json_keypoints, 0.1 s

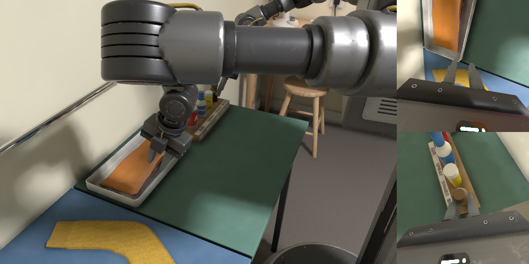R 551 -339 69, 18 63 -75, 96 -28 -1, 19. L 530 201 144, 35 -4 -94, -93 10 -35, 26. Base. Camera 198 786 685, 29 -77 -56, -94 -34 -1
{"right": {"points": [529.1, -414.7, 159.2, 532.0, -333.3, 69.0, 569.2, -344.1, 68.8]}, "left": {"points": [488.4, 205.3, 255.9, 508.9, 203.2, 135.4, 551.9, 198.5, 151.7]}, "base": [0.0, 0.0, 0.000]}

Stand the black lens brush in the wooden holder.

{"right": {"points": [529.2, -414.9, 147.2, 536.8, -334.9, 56.9, 565.1, -343.1, 56.8]}, "left": {"points": [488.5, 205.4, 255.8, 508.9, 203.2, 135.3, 552.0, 198.6, 151.6]}, "base": [-0.1, 0.0, 0.000]}
